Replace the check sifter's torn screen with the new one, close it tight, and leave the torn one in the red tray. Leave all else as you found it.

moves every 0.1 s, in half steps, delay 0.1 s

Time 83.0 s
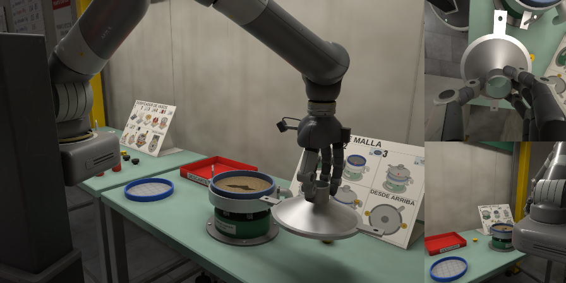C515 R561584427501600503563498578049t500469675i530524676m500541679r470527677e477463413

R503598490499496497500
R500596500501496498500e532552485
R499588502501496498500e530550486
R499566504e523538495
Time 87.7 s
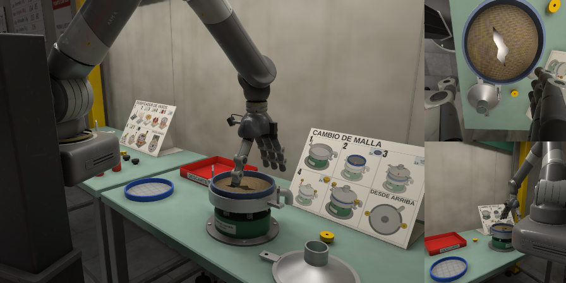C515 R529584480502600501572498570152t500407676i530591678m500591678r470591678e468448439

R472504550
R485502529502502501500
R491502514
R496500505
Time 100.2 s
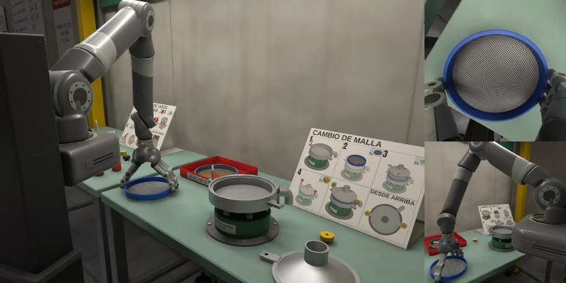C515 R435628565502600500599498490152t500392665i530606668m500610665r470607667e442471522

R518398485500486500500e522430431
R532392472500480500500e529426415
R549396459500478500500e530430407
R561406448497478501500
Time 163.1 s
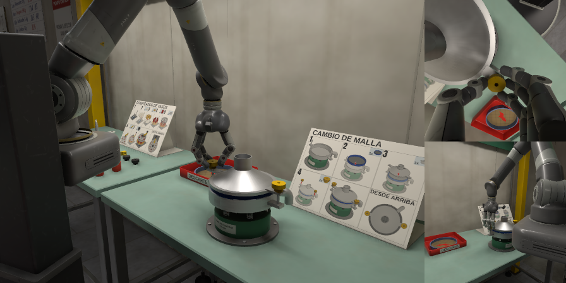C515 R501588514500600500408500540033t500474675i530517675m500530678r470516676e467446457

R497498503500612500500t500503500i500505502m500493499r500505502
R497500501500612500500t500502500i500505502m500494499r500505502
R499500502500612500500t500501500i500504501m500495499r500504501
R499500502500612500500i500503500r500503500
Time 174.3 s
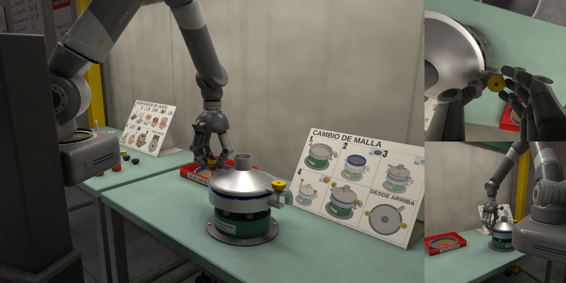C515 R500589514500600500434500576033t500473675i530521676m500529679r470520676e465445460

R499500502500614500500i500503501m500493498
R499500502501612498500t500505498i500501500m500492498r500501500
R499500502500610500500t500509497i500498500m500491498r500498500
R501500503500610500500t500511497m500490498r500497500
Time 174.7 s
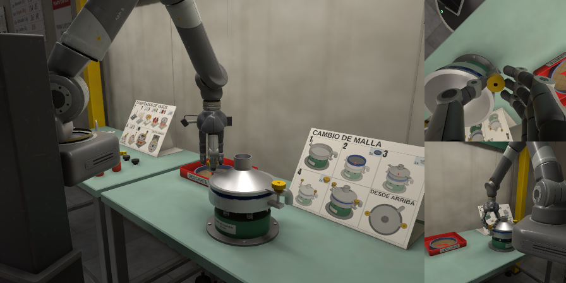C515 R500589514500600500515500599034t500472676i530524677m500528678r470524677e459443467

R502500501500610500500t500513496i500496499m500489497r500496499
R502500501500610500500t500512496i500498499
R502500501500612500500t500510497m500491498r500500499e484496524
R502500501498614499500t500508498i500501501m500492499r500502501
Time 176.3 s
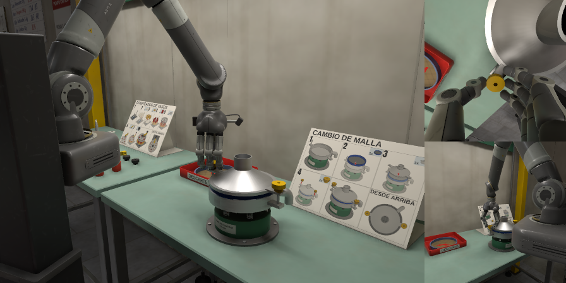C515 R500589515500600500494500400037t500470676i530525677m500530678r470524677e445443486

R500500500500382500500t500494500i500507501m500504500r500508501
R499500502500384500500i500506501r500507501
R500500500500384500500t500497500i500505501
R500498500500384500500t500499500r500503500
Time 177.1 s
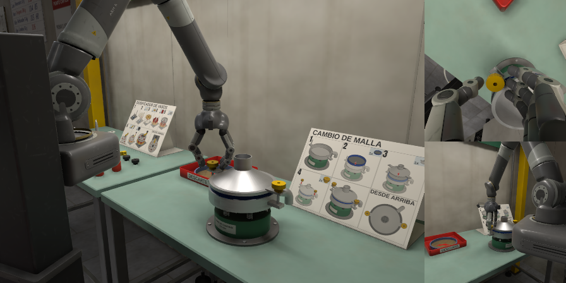C515 R500589515500600500599500517047t500464676i530534678m500534679r470534678e454442474

R500500500500390500500
R499500502500390500500
R500500500500390500500
R501500498499390502500
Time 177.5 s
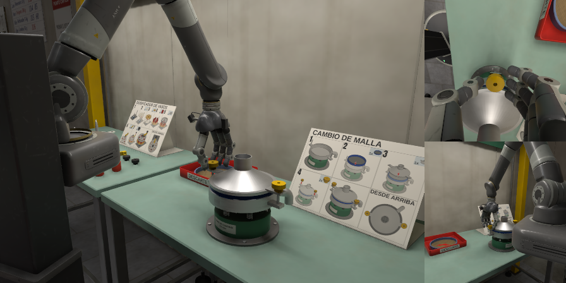C515 R500589515501600500551500586047t500464676i530534678m500534679r470534678e458443468

R500500500499390502500
R500500500500392500500e525508468
R500500500500390500500
R500500500500390500500
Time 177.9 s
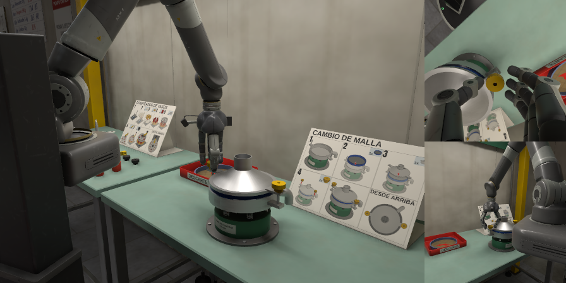C515 R500589515500600500469500595047t500464676i530534678m500534679r470534678e463445462

R500500500500390500500
R500500500500390500500
R500500500500392500500
R500500500500396500500t500505500i500495500m500494499r500495500
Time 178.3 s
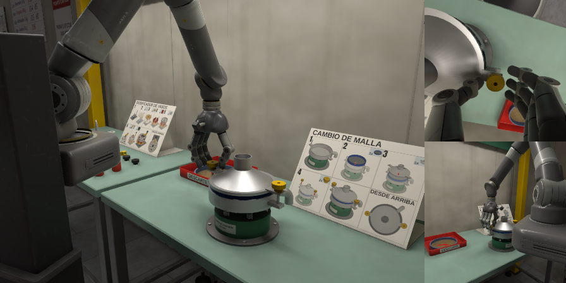C515 R500589515500600500408500540047t500464676i530534678m500534679r470534678e468447456

R500500500500396500500
R498500499499402502500t500505500m500494500e528522465
R500500500500440500500t500505500i500495500m500495500r500496500
R503500499500480500500t500503499i500499500m500499500r500499500
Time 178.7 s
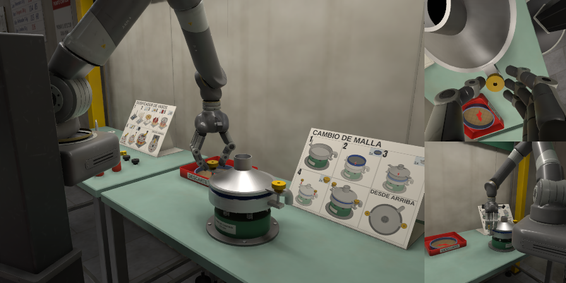C515 R500589515500600500406500467037t500468676i530529678m500529678r470529678e472450450

Rt500513496i500494498m500494498r500494498
Rt500522492i500490497m500488496r500489497
R500500500500508500500t500524491i500488497m500486496r500488497
R496500499500546500500i500491498m500484496r500491498
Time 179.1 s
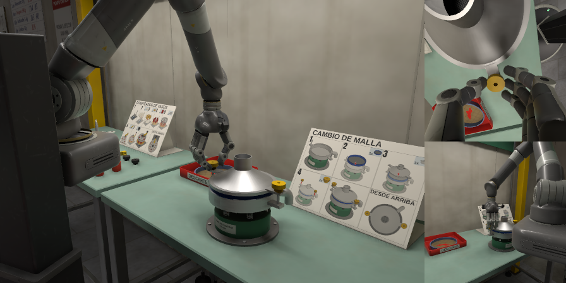C515 R501589515500600500407500464032t500474675i530521676m500529678r470522676e473451450

R494500498500588500500t500517494m500485496e486488519
R494500500500604500500t500512496i500501501m500487497r500501501
R494500500500608500500t500508498i500504502m500489498r500504502
R494500500500610500500t500504499i500506502m500491498r500506502
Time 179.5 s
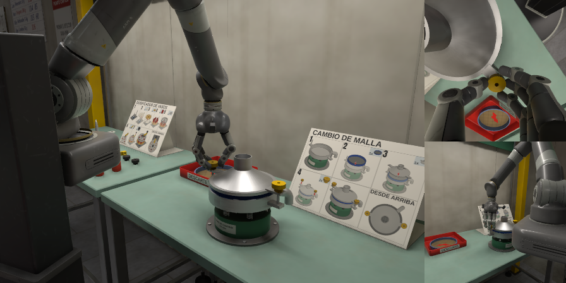C515 R501589514500600500404500527032t500474675i530516675m500530678r470516675e469448455

R495500503500610500500t500503500i500506502m500493499r500506502
R497500503500612500500t500501500i500505501m500494499r500505501
R499500502500614500500i500504501m500495499r500504501
R499500502500612500500e481492527
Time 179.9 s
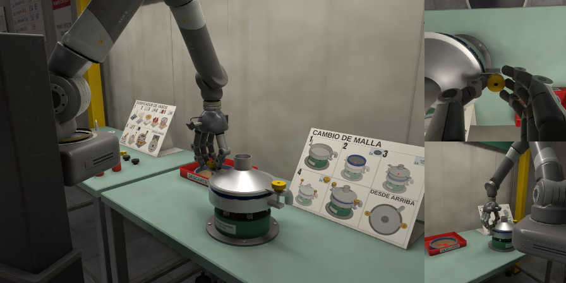C515 R500589514500600500456500590034t500472676i530522677m500529678r470523677e464445461

R499500502500610500500t500503499m500494499
R500502500500610500500t500506499i500499500m500493499r500499500
R499502502500612500500t500507498m500493498
R500500500500610500500
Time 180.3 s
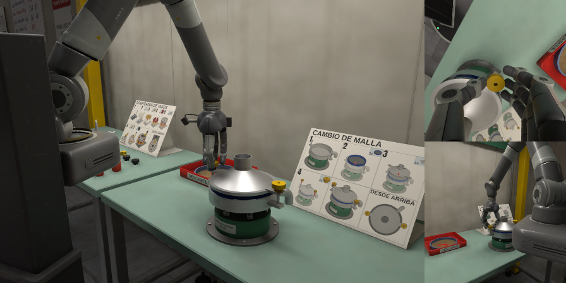C515 R500589515500600500539500592034t500471676i530524678m500528679r470524677e459443467

R502500501500610500500e482496524
R502502501500612500500t500505499m500495499
R502500501500614500500m500494499
R502500501498616499500i500501500r500501500
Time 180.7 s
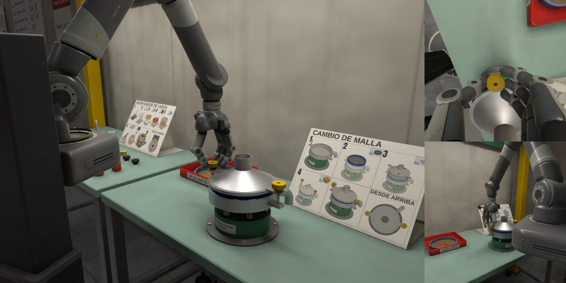C515 R500589515500600500595500530034t500471676i530523677m500528678r470523677e455442473

R502502501498616499500t500505499
R500502500500616500500t500504499m500495499e482498524
R501500498501616498500
R501502498498616499500
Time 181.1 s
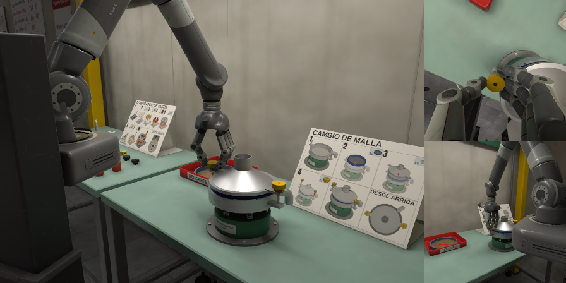C515 R500589515500600500583500444034t500471676i530524678m500528679r470524677e450442479

R500502500500616500500t500506499
R500502500500616500500t500504499m500496499
R501500498500616500500t500501500m500499500e481504527
R500502500498592499500t500499500i500501500m500501500r500501500
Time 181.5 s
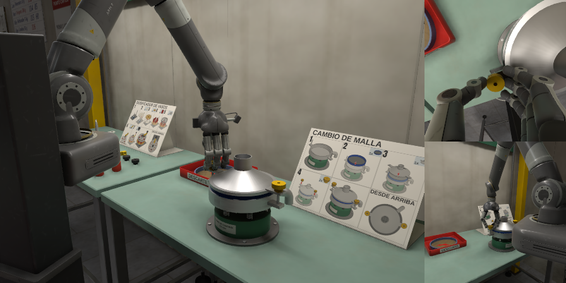C515 R500589515500600500508500400034t500471676i530524678m500528679r470524677e446443486

R500502500498506499500t500497500i500503500m500502500r500503500
R501500498500422500500t500496500i500504500m500503500r500504500
R501500498500388500500t500495500i500506500m500504500r500506500
R500500500500382500500t500494499i500507500m500505499r500507500e524496466
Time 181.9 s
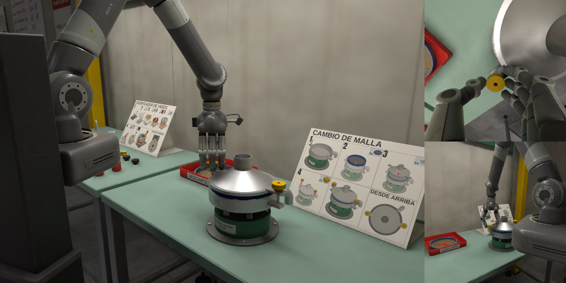C515 R500589515500600500520500402040t500468676i530527678m500531679r470527677e447442484

R497500501500384500500i500506500m500503499
R500498500500384500500t500498500
R500498500500384500500r500502500
R500500500500384500500t500505500i500495500m500495500r500496500
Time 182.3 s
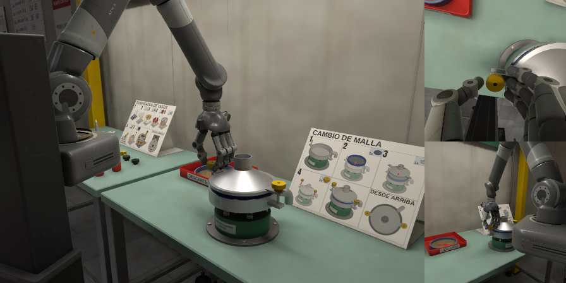C515 R500589515501600500589499455048t500463676i530533678m500534678r470533678e452442477

R500500500499384502500t500512500i500489500m500488500r500489500
R500500500499396502500t500512500i500489500
R500500500500440500500t500511500i500490500m500489500r500490500
R500500500500482500500t500507497i500500499m500497498r500500499
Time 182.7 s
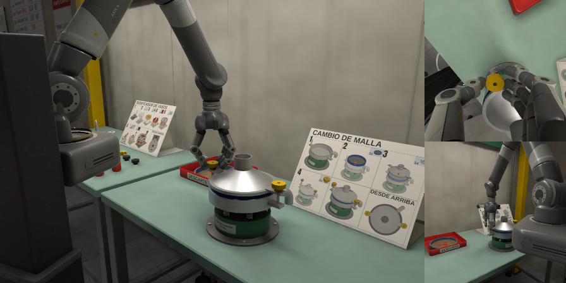C515 R500589515500600500594500533034t500470676i530524678m500528679r470524678e455442473

Rt500517493i500497498m500491496r500497498
Rt500526488i500492496m500485494r500492496
R502500501502504501500
R504498501502518501500t500527489i500490497m500480494r500491497
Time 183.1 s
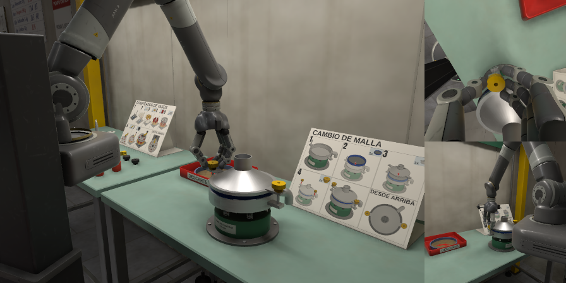C515 R500589514500600500593500536032t500474675i530518675m500529678r470518675e455442473

R506498502500536500500t500525490i500494499m500478494e499500502
R506498502500558500500m500477494r500496500
R506498500500574500500
R508498501500578500500m500476493
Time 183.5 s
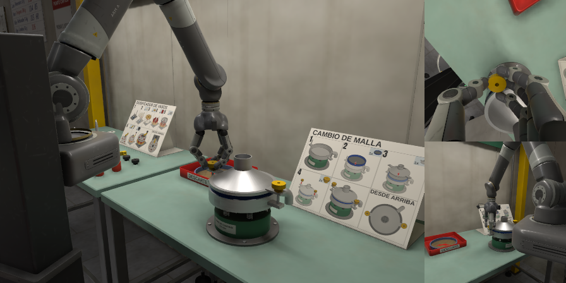C515 R499589515500600500600500503032t500475675i530510673m500530678r470511673e454442475

R508498501500580500500
R507498498500580500500
R507498498500580500500
R508498496500580500500
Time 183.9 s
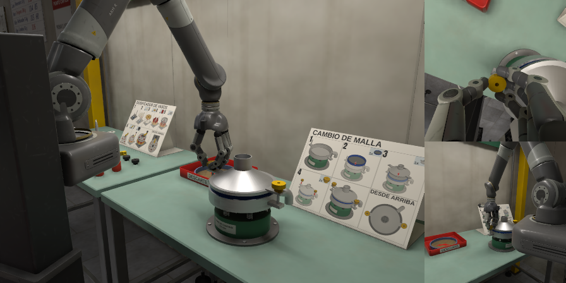C515 R499589515500600500585500447032t500475675i530510673m500530678r470511674e450442479

R506498495500580500500
R506498495500582500500
R504498495502582501500
R504498493502582501500e492500512
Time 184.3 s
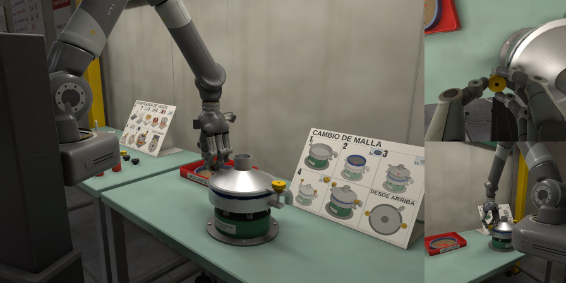C515 R500589516500600500540500408032t500475675i530510673m500530678r470510674e447442484

R502498492500576500500e492500512
R502498492500558500500e491502510
R501500498500492500500e501500498
hold
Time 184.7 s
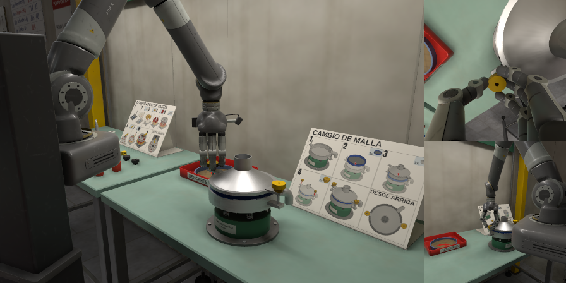C515 R500589516500600500500500400032t500475675i530510673m500530678r470510674e446443486

Rt500525490i500498500m500473493r500498500
hold
hold
R499500496502522501500
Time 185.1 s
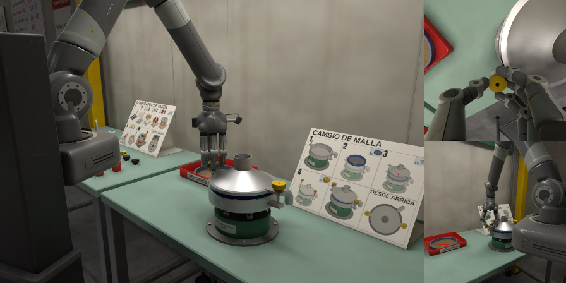C515 R500589516500600499510499400031t500476675i530509673m500531679r470509674e446443486

R499500496502544501500
R499500496500552500500t500522491i500501500m500473492r500501500
R499500496500556500500t500521491
R504500495502556501500t500520492m500473491r500502501
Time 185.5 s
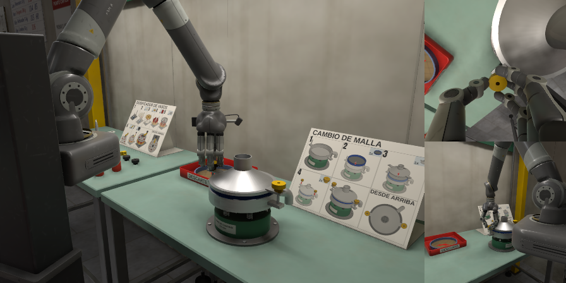C515 R500589516500600499480499402032t500477675i530507673m500532680r470509674e444443489

R502498492502552501500i500504501
R497498495500534500500t500519492
R497500495
Rt500519493i500500501r500501500
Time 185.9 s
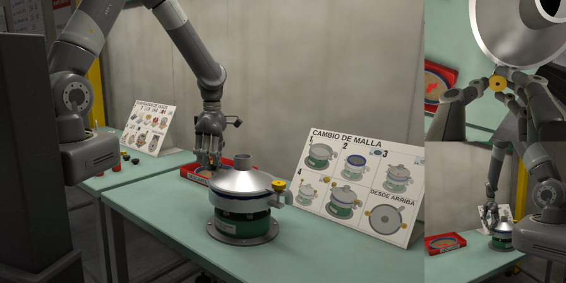C515 R500589516500600500454500411032t500477675i530510673m500531680r470510674e443444491

hold
R500500500500500500500i500498499
hold
hold
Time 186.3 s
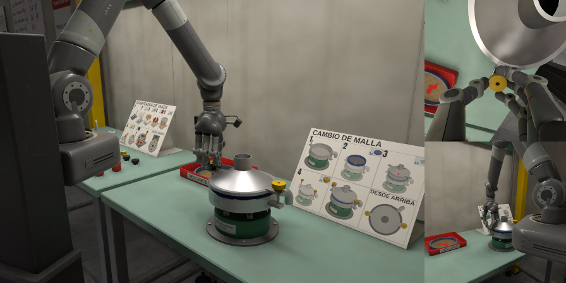C515 R500589516500600499455500411032t500477675i530510674m500532680r470511674e443444491

hold
Rt500517494i500500501m500477494
Rt500507498i500500501m500490498
Rt500499500i500501500m500501500
Rt500498500i500502500m500502500r500502500
Rt500497500i500504500m500503500r500504501
Rt500496499i500505500m500503499r500505500
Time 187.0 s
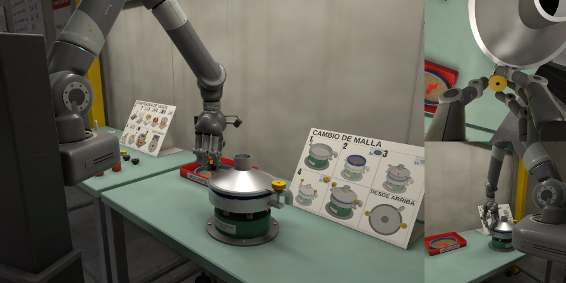C515 R500589516500600500454500411037t500474676i530510673m500534680r470513675e443444491

Rt500489500i500517502m500508499r500517502
Rt500488500i500521503m500505498r500518502
Rt500492501i500518504m500500499r500516503
Ri500511503m500496500r500509502
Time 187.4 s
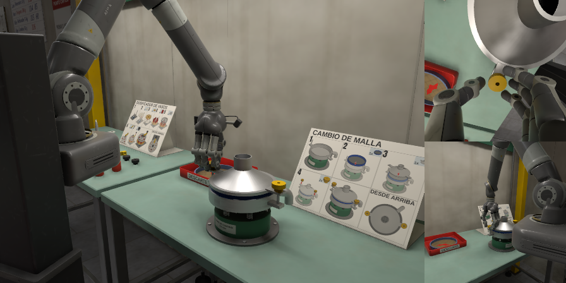C515 R500589516500600500454500411052t500464675i530529676m500539678r470530677e443444491

R500498500m500496500r500505501
R499482497500504500500
R497462495500502500500i500501500
R503436490500476500500i500501500
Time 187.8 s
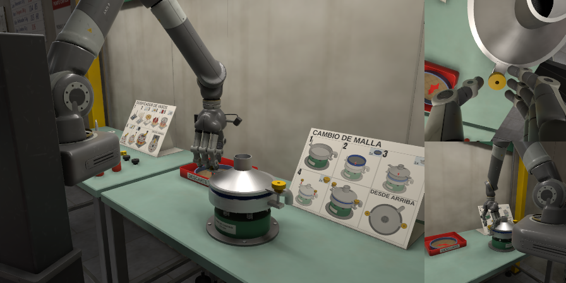C515 R500585515500600500453500412050t500463676i530534678m500536678r470534678e440442489

R511416485500446500500t500499500i500502500r500501500
R529416469500430500500
R542428455499422502500i500501500
R554446442499422502500
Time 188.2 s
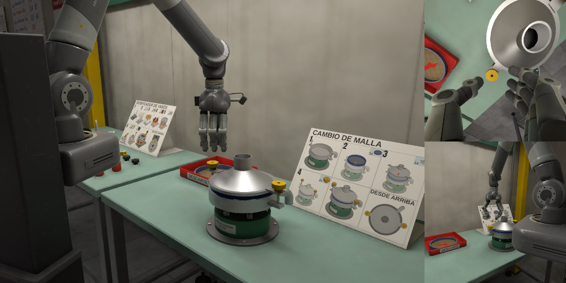C515 R506568509501600500500500400050t500462676i530535678m500536678r470535678e437435476

R563466434500424500500
R567480429500428500500
R570490424500432500500
R574500419500432500500
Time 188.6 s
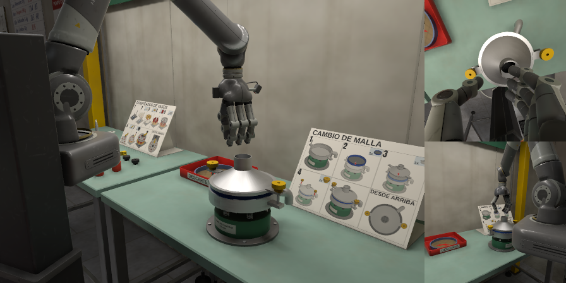C515 R520562493500600501553500415050t500462676i530535678m500536678r470535678e443436469

R575508415500430500500
R575516417500430500500
R574526421500426500500
R567538427499424497500
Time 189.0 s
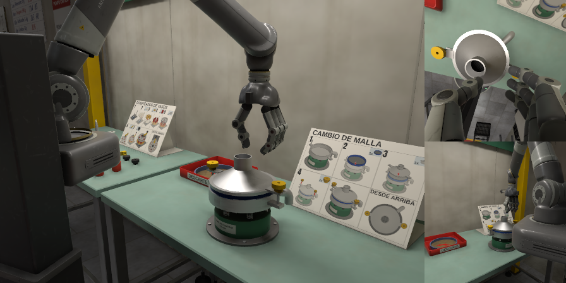C515 R537566475499600501590501456050t500462676i530535678m500536678r470535678e456441465

R555550440499426497500e562532465
R539556458501436498500
R521550475501454498500
R507536492501470498500
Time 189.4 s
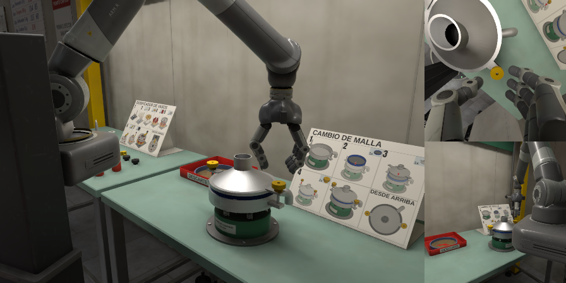C515 R546577465499600501600501502050t500462676i530535678m500536678r470535678e468448458

R500520500501484498500
R500510500
R500504500498498499500
hold
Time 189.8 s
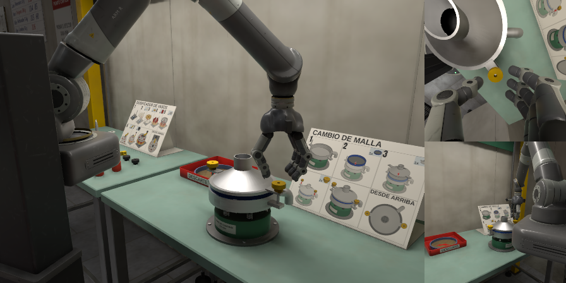C515 R546580465500600501600500510050t500462676i530535678m500536678r470535678e470449458

hold
R498500499
R500506500t500502500i500499500m500499500
R499522504t500505499i500498500m500497499r500498500
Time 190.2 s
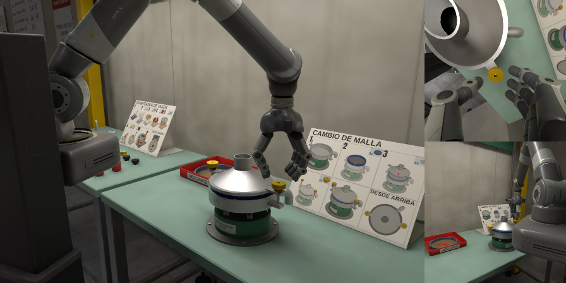C515 R546581465500600500599500510050t500462676i530535678m500536678r470535678e470449458

R500536506t500505500i500495500m500494500r500495500
R501538504t500512500i500488500m500488500r500488500
R500532500t500512500i500488500m500488500r500488500
R498518499t500508500i500493500m500493500r500493500
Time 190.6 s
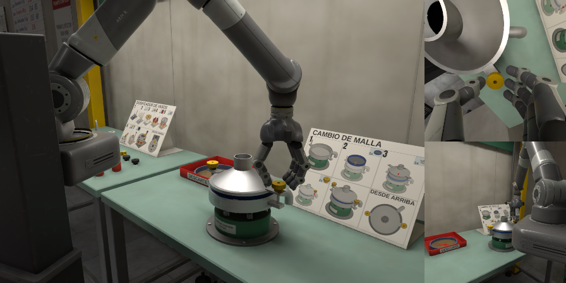C515 R546588466499600500599501510034t500470676i530526678m500528679r470526678e474452459

Rt500509497i500498499m500495498r500498499
Rt500519492i500494497m500488496r500495497
Rt500527488i500490496m500483494r500490496
hold
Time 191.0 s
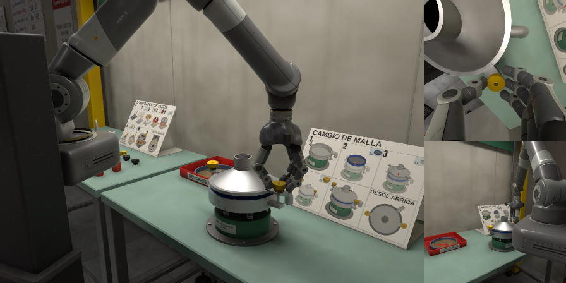C515 R546589465500600500600500510032t500474675i530519676m500530678r470519676e474453459

Rt500526489i500492498m500478494r500491498
R506500500500504500500i500495499m500476494
R506500500500520500500m500476493
R506500500500538500500
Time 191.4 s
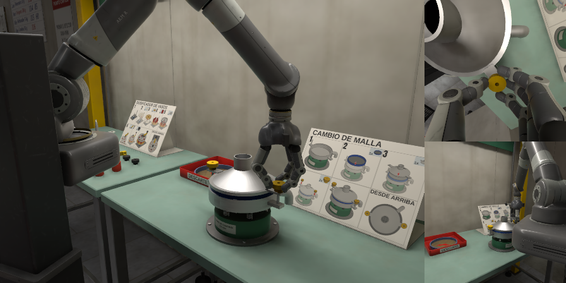C515 R545589465500600500600500503032t500475674i530511674m500530678r470511674e474452460

R506500500500558500500
R507500498500572500500t500525490
R507500498500578500500
R508500496499580502500
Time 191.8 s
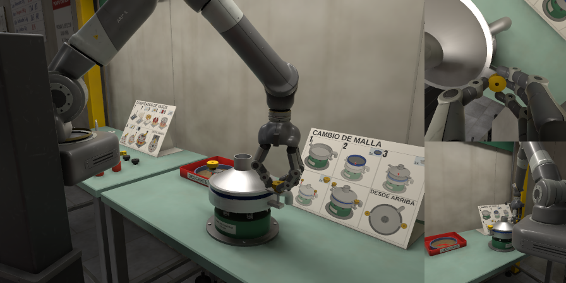C515 R545589466500600501589500455031t500476675i530511674m500530678r470511674e473453465

R508500496499582502500
R506500494500580500500
R506500494500580500500
R506500494500580500500
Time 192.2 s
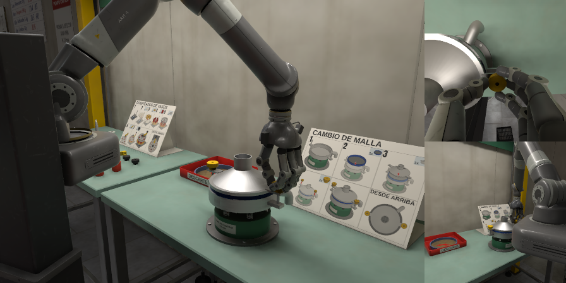C515 R546589466500600501548501412031t500476675i530511674m500530679r470511674e472454472

R507500492500580500500i500499500m500475493
R505500491500576500500
R505500491500556500500
R503500490500538500500
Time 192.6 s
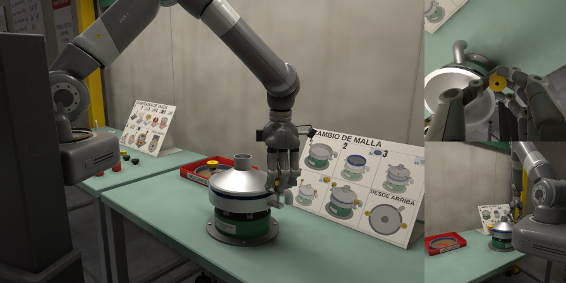C515 R546589467500600501500501400032t500476675i530510674m500531679r470511674e472456478

R501500490500530500500
R501500490500530500500
R501500498500498500500
Rt500524490m500473491
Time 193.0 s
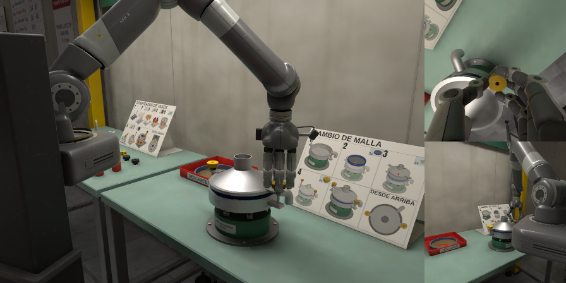C515 R546589467500600501489501401032t500477675i530510674m500532679r470511674e471456479

hold
hold
hold
R502500494500524500500
